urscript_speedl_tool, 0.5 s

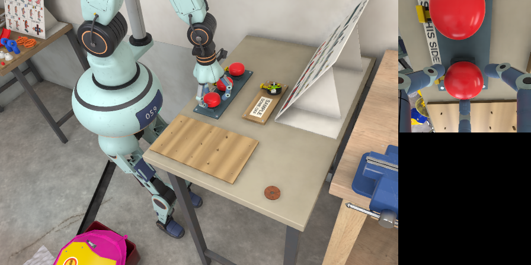R -67 702 821, -2 100 2, 41 2 -91, 63, tips 0 -40 146, 35 20 146, -34 20 147. Base. Camera 744, -11 72 68, 99 16 0

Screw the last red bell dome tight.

speedl(in_tool([0.001, -0.001, 0.001, 0.00, 0.00, -2.01]), a=5)
rq_move(140)
set_thumb([0.000, 0.000, 0.000])
set_index([0.000, 0.000, 0.000])
set_middle([0.000, 0.000, 0.000])
set_base([0.000, 0.000, 0.000])
